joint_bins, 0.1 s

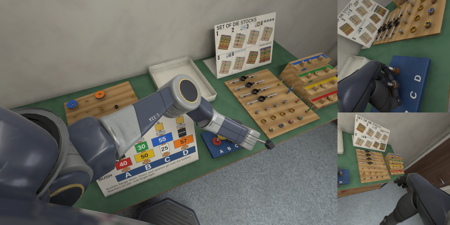R joints 78 80 -45 102 77 -100 13, 431 -402 451, 0 0 -100, 100 0 0, 96, tips 15 -12 123, 21 106 124, 4 106 125, -13 107 122, -28 104 102. L joints -23 70 -123 42 54 -55 98, 538 -102 26, -1 10 -100, -100 -7 0, 10, tips 18 -29 107, 18 -63 108, 6 -45 61, -10 -42 56, -22 -42 51. Torso joints 739. Base. Head 24 56. Camera 99 26 739, 52 23 -83, 40 -92 0

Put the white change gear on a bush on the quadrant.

128 128 128 128 128 128 128 255 128 128 128 128 128 128 128 128 128 128 128 128 128 128 128 127 127 128 126 128 129 127 0 128 128 128 128 128 128 128 128 128 128 128 128 128 128 128 128 128 128 128 128 128
